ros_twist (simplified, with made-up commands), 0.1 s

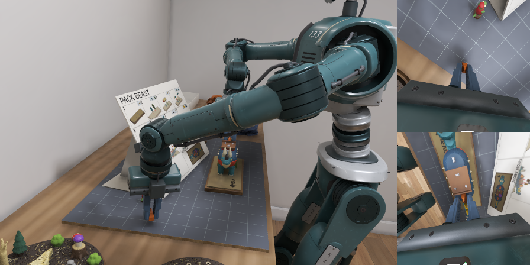R 327 -34 129, 0 0 -100, 100 1 0, 17. L 477 363 37, 9 -18 -98, -90 -44 0, 11. Base. Camera 281 1112 461, 12 -95 -28, -99 -15 7

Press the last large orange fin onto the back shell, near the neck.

right_twist: {linear: {x: 0.005, y: -0.046, z: 0.045}, angular: {x: 0.01, y: -0.01, z: -0.67}}
right_gripper: {position: 0.000}
left_twist: {linear: {x: -0.023, y: -0.064, z: 0.120}, angular: {x: 0.00, y: 0.00, z: -0.09}}
left_gripper: {position: 0.000}
cmd_vel: {linear: {x: 0.000, y: 0.000}, angular: {z: 0.00}}
